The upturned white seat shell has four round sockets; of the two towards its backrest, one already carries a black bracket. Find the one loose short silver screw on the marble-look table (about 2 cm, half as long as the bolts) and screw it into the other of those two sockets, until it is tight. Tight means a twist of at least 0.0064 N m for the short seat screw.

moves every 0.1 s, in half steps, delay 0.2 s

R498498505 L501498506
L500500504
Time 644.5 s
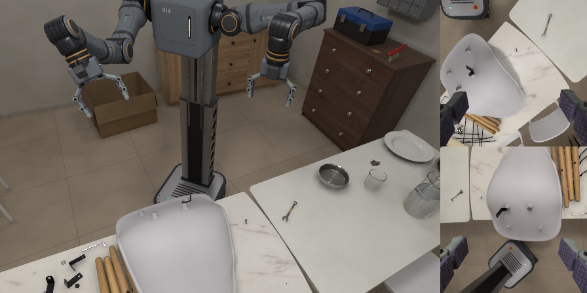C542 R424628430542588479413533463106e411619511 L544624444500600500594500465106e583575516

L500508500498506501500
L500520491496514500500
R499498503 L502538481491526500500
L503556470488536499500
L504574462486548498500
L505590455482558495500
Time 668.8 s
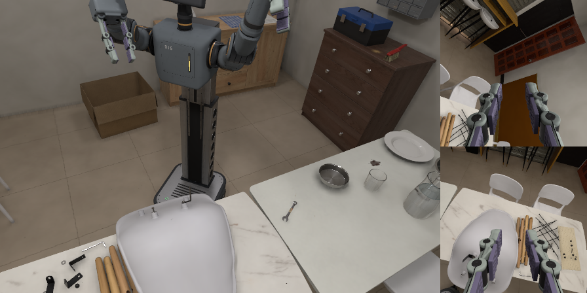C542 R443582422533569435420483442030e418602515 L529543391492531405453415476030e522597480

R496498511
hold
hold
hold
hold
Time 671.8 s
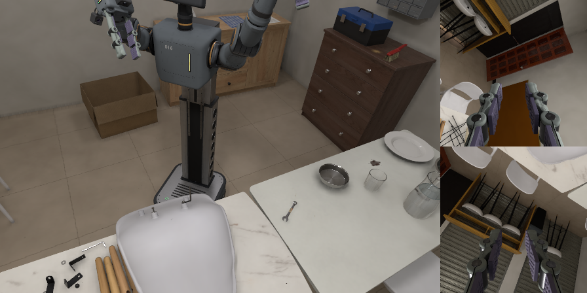C542 R446580424532568434555543571030e420601516 L536533396493525403458412480030e525592484

R498500505458412587500
R498500505458412587500
R498500505459410586500
R498500505460410588500
R498498505459410589500
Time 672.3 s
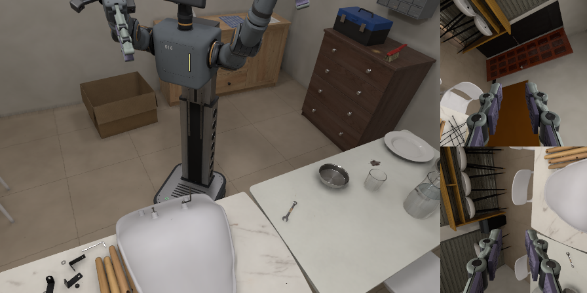C542 R446580424532568434466573559030e420601515 L537533396493525403458412480030e525592484

R499498507458410587500
R499498507460416582500
R498498505472442558500
R498498505485470529500
R498500505
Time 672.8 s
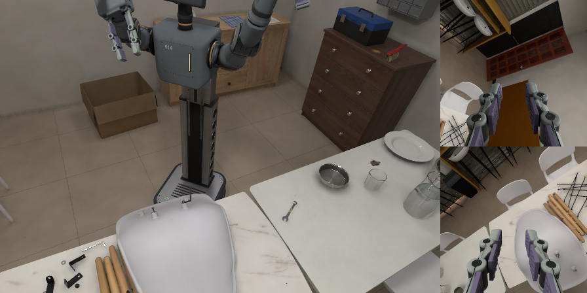C542 R446579424532568434408538494030e420601516 L537533396493525403458412480030e525592484

hold
R498500505500500500500
hold
hold
hold
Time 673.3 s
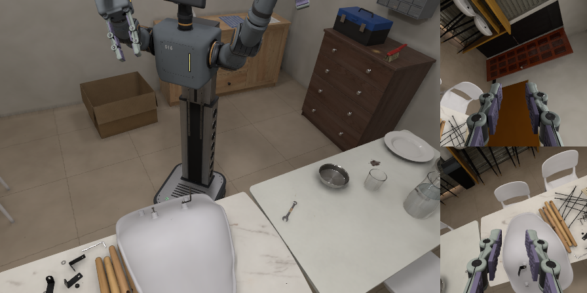C542 R446580424532568434406531486030e420601516 L537533396493525403458412480030e525592484

hold
L497498504
R495500504 L496498502
hold
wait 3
L498498505
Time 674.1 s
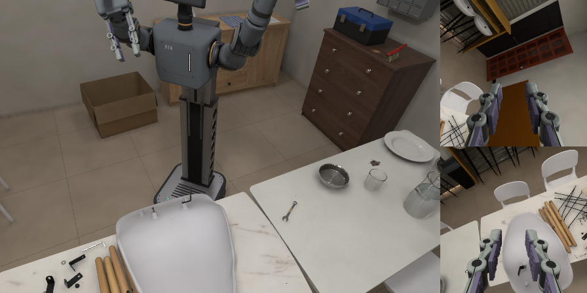C542 R446580423532568434406531486030e420601516 L536533396493525403458412480030e525591484

R498502505 L498502505
R498510505e501506502 L498510505e499514498
R498520505e500516504 L498520505e500522500
R498532505e500526504 L497530504e501530502
R498538505e500536504 L497538504e501540502
R498548505e500548500 L498546505e501550497
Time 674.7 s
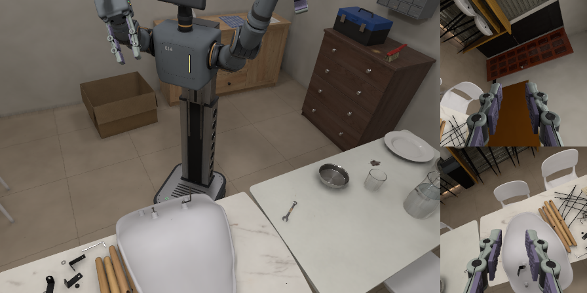C542 R446582423532568434406531486030e420603516 L536536396493525403458412480030e525594484

R498556505e499562494 L498554505e500562491
R498560505e500566491 L498558505e501566488
R498556505e500558496 L497554504e501558493
R498552505e500548500 L497550504e500552500
R499550507e501548502 L498548505e500552500
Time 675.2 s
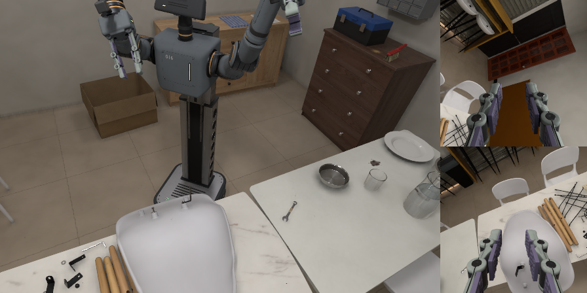C542 R446595423532568434406531486030e419617514 L536549396493525403458412480030e525608482

R499548507e501546502 L497544508e501548502
R499548507e500548500 L499546507e500550500
R498548505e501544502 L498546505e500548500
R498548505e499544503 L497546504e501548502
R498550505e501546502 L497548504e500550500
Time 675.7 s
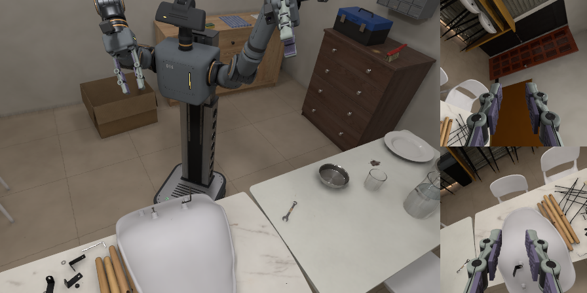C542 R446605424532568434406531486030e420626514 L536558396493525403458412480030e525616482

R498548505e499546503 L498546505e501550502
R498548505e499544503 L498546505e501550502
R498550505e501548502 L498548505e502552499
R498550505e501548502 L498550505e500552500
R498552505e500552500 L497552504e501556497
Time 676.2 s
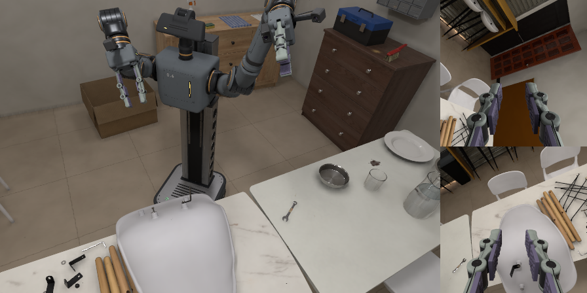C542 R446616423532568434406531486030e420637514 L536569396493525403458412480030e525627482

R500550504e501548502 L499550503e502552499
R500548504e501546502 L499546503e501548502
R500546504e500542504 L498544505e501546502
R498548505e499546503 L498546505e500550500
R498546505e499544503 L498546505e501548502
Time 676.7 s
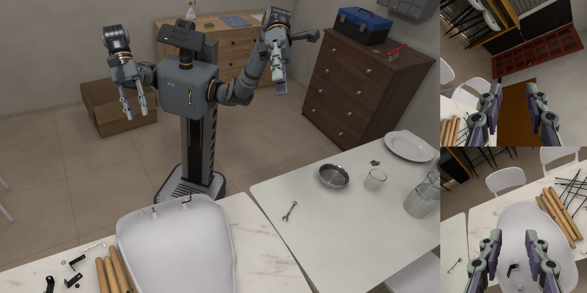C542 R446628423532568434406531486030e420650514 L536582396493525403458412480030e525641482

R497548504e499546503 L497548504e500550500
R497548504e499546503 L497546504e500550500
R498548505e500548500 L498546505e500550500
R498548505e501546502 L498544505e501548502
R498550505e500550500 L498548505e502552499
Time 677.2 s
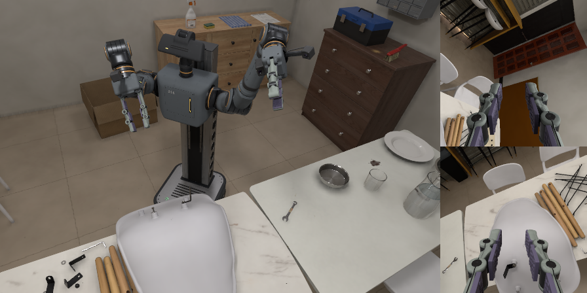C542 R446638423532568434406531486030e420659514 L536591396493525403458412480030e525649482

R498548505e501548502 L500548504e500550500
R498548505e501546502 L499548503e500550500
R500548504e501546502 L499548503e500550500
R500546504e499544503 L497544504e501548502
R498542505e501536506 L498540505e500542504
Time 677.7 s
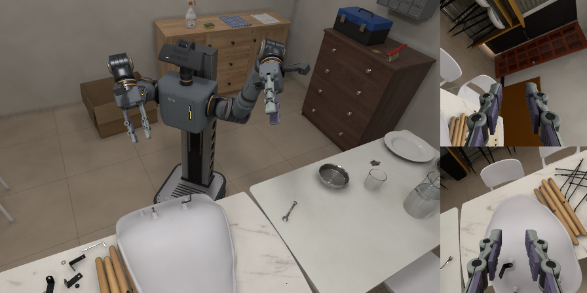C542 R446649423532568434406531486030e420670514 L536602396493525403458412480030e525660482

R498532505e500522513 L498530505e500528513
R498522505e501512511 L498522505e501520511
R498512505e501506506 Le501512506
hold
hold
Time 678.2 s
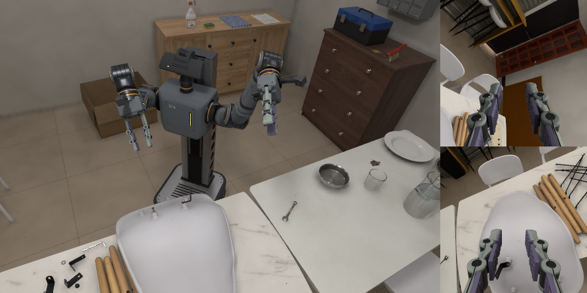C542 R446656424532568434406531486030e420677516 L536610396493525403458412480030e525668484

hold
hold
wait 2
R500502504 L499502503
R500508504e501506502 L499508503e501512497
R499516503e501514502 L499516503e500520500
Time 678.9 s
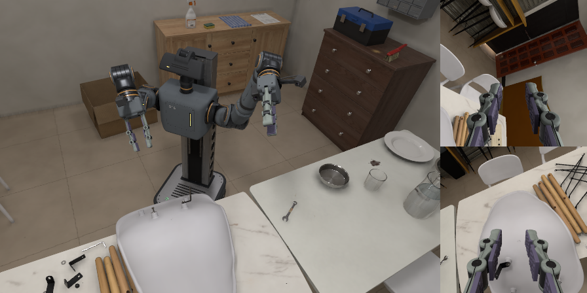C542 R446657424532568434406531486030e420678516 L536610396493525403458412480030e525669484

R497526504e500524504 L497526504e501528502
R498536505e499534503 L498534505e501538502
R498546505e500546500 L498544505e500548500
R498554505e500558496 L497552504e501560493
R500560504e500568491 L499558503e501568488
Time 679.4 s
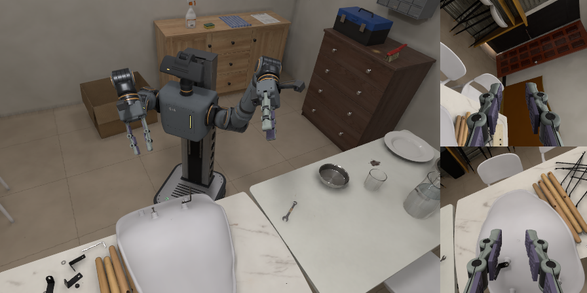C542 R446661423532568434406531486030e420682516 L536615396493525403458412480030e525673484

R499558503e500566491 L499558503e501566488
R499552503e501554497 L499550503e500554496
R498546505e500546500 L497546504e500548500
R499546507e501546502 L498544505e500548500
R498546505e499544503 L498544505e501548502
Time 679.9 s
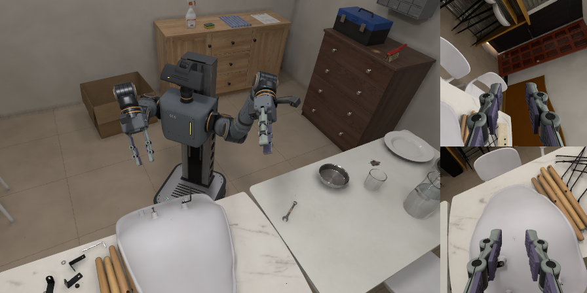C542 R446675423532568434406531486030e420698514 L536628395493525403458412480030e525688482

R499550503e501548502 L497548504e500550500
R499548503e499546503 L499546503e501548502
R498550505e500550500 L498548505e501554497
R498548505e500548500 L498546505e500552500
R498548505e501548502 L498546505e500550500
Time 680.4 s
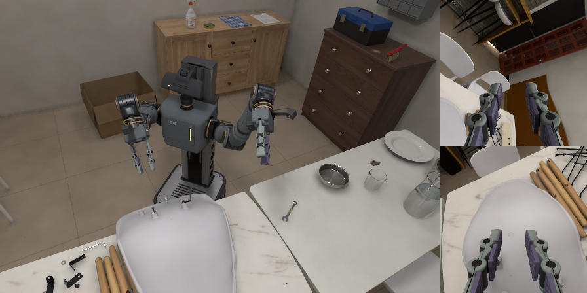C542 R446684423532568434406531486030e420707514 L536638396493525403458412480030e525697482

R499548503e499544503 L499546503e501548502
R499550503e500550500 L499548503e502552499
R499546503e499544503 L499546503e500548500
R500548504e500548500 L499548503e501552497
R500548504e500548500 L497546504e500550500
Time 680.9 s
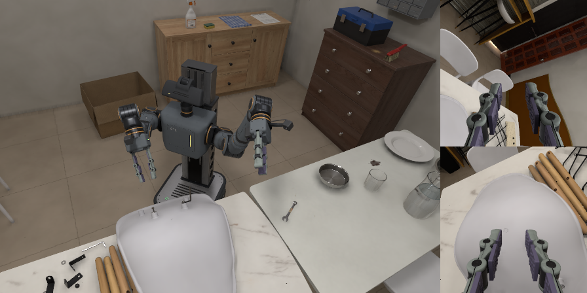C542 R446695424532568434406531486030e420717514 L536649396493525403458412480030e525708482

R498548505e500548500 L498546505e500550500
R497550504e500548500 L497548504e500552500
R497548504e499544503 L499546503e501550502
R499548503e499546503 L499548503e500550500
R499548503e501548502 L499546503e500550500
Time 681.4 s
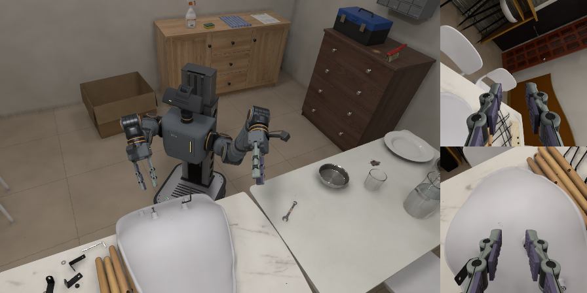C542 R446706424532568434406531486030e420728514 L536660396493525403458412480030e525719482

R500548504e500550500 L498548505e501552497
R500548504e500548500 L499546503e500550500
R499548503e500548500 L499548503e500552500
R497548504e501546502 L499546503e500550500
R497548504e499548503 L497546504e500552500
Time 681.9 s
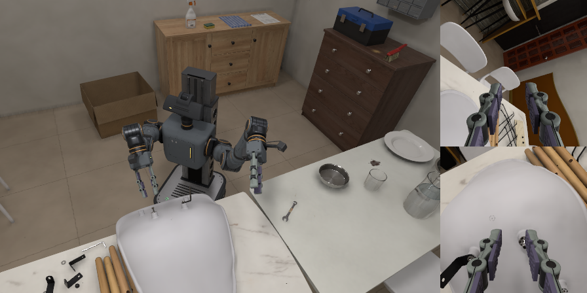C542 R446717424532568434406531486030e420739514 L536671396493525403458412480030e525730482

R497546504e499546503 L497546504e501548502
R500546504e499544503 L497546504e501548502
R500542504e501538506 L500542504e501544506
R500538504e502528513 L499536503e502534513
R499528503e501520511 L499526503e501526511
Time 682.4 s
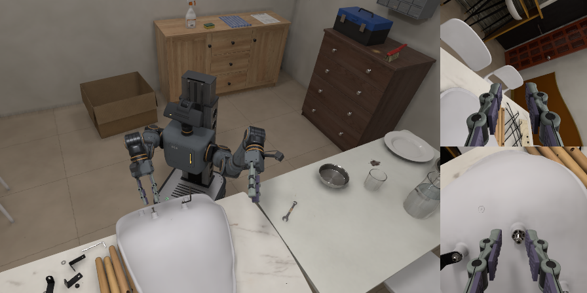C542 R445728424532568434406531486030e419750514 L536681396493525403458412480030e525740482

R497518504e501514506 L497516504e500518504
hold
L499502503
hold
hold
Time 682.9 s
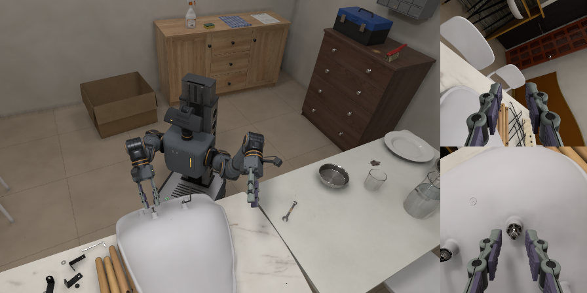C542 R446734424532568434406531486030e420754516 L536687396493525403458412480030e525745484

R501500502500500500490
R502502499
R503504496
R503504496
hold
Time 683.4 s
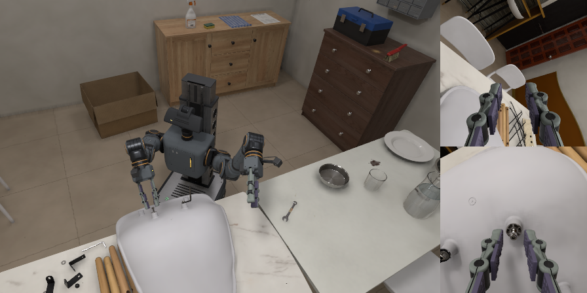C542 R446734423532568434406531486022e420754516 L536687396493525403458412480030e525745484

hold
R499500503
R499500503500500500488
hold
hold
hold
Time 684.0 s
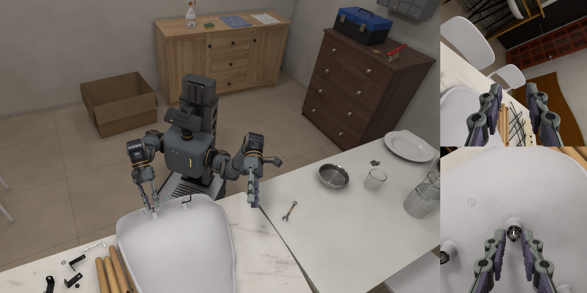C542 R446735423532568434406531486020e420754516 L536688396493525403458412480030e525746484

R500498504502506495500
R499498503514532469500
R499498503527560440497
R499498503537582420500
R499498503540590412500
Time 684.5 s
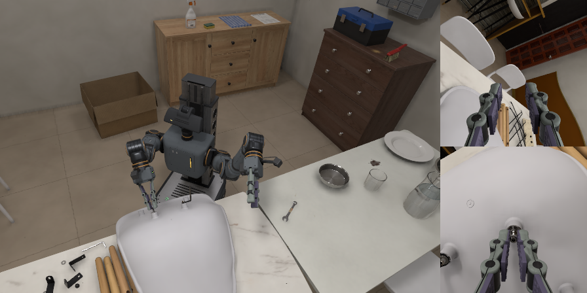C542 R446735423532568434407536492009e420754516 L536688396493525403458412480030e525746484

R499498503541592409500
R501498502541592409500
R501498502541592409500
R501498502541592409500
R501498502541592409500
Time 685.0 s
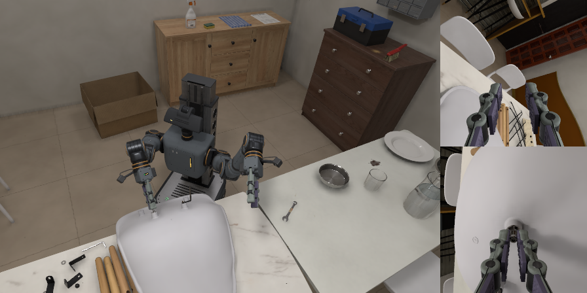C542 R446735423532568434471573561009e420755516 L536687396493525403458412480030e525746484

R501498502542592408500
R501496502542592408500
R501496502541592409500
R501496502541592409500
R501496502541592409500
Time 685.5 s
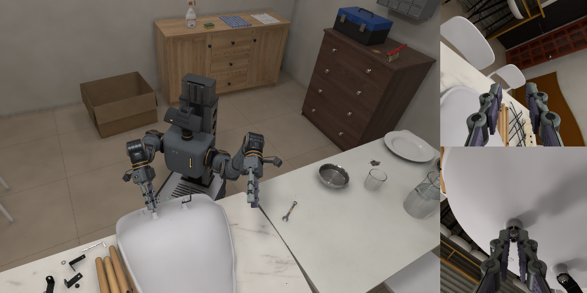C542 R446735423532568434554544572009e420754516 L536687396493525403458412480030e525746484

R500496500541592409500
R500496500541592409500
R500496500541592409500
R500496500541592409500
R500496500541592409500
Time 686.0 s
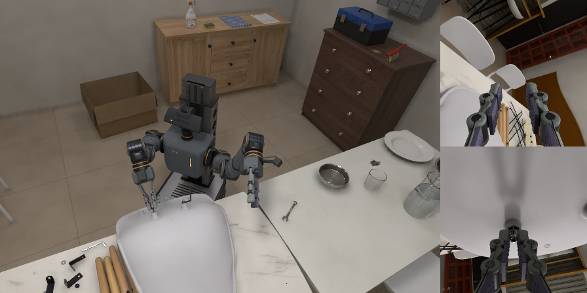C542 R446735423532569435595473517009e420754516 L536687396493525403458412480030e525746484

R498498501541594409500
R498498501541594409500
R498498501541594409500
R498498501541592409500
R498498501541592409500
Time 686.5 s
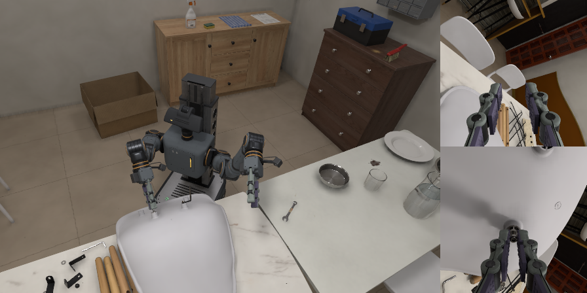C542 R446735423532569435535427441009e420754516 L536688396493525403458412480030e525746484

R498498501541592409500
R498498501541594409500
R498498501541594409500
R499498503539588415500
R499498503527560440500
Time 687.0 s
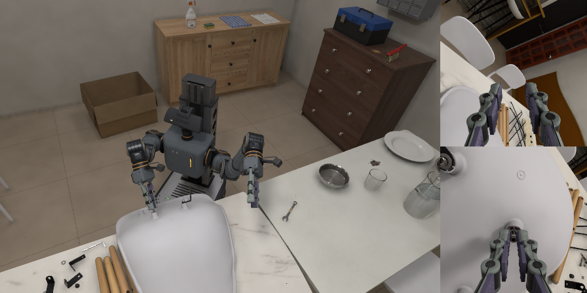C542 R446735422532568434450453427009e420754516 L536688396493525403458412480030e525746484

R499498503514532469500
hold
hold
hold
R499498503500498500507
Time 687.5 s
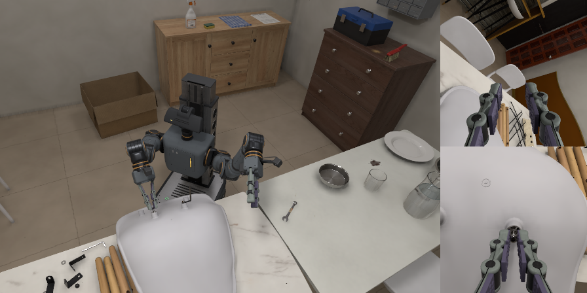C542 R446735422532568434413493451009e420755516 L536688396493525403458412480030e525746484

hold
hold
hold
hold
hold
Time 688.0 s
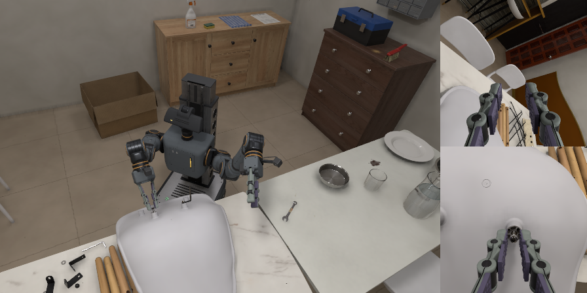C542 R446735422532568434413493451016e420754516 L536688396493525403458412480030e525746484

R499498503495496504514
R499498503485470529500
R499500503471440560500
R500500504463418580500
R500500504459410589500
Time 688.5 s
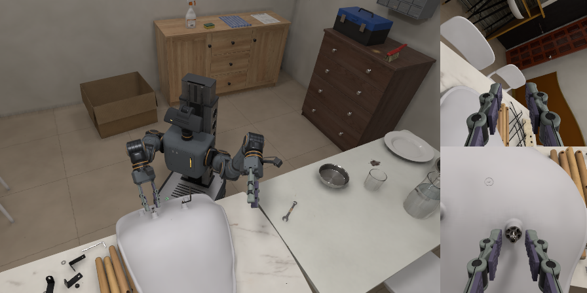C542 R446735422532568434420483443030e420755516 L536688396493525403458412480030e525746484

R499498503459408589500
R499498503457408590500
R497498504457408590500
R497500504458408592500
R499498503458408592500
